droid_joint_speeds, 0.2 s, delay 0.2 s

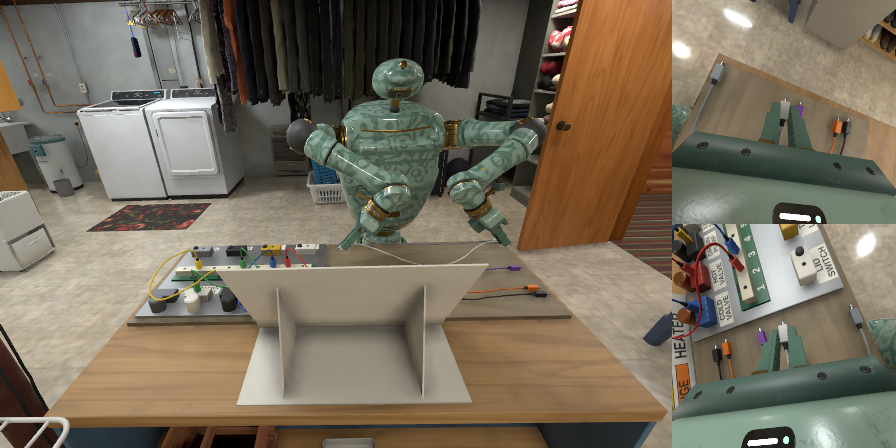R joints 120 21 -124 100 139 -124 39, 487 -233 86, -8 -63 -77, -97 22 -7, 12. L joints 115 20 -117 94 127 -128 30, 540 215 86, 10 63 -77, 99 0 13, 12. Torso joints 228. Base. Camera 1282 -337 537, -90 9 -43, 11 99 -3

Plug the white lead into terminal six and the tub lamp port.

[0.01, 0.95, 0.61, 0.54, -0.43, 0.72, -0.16, 1.00, 0.07, 0.57, 0.53, 0.61, -0.23, 0.82, 0.49, 1.00, 0.000, 0.000, 0.000, 0.00]
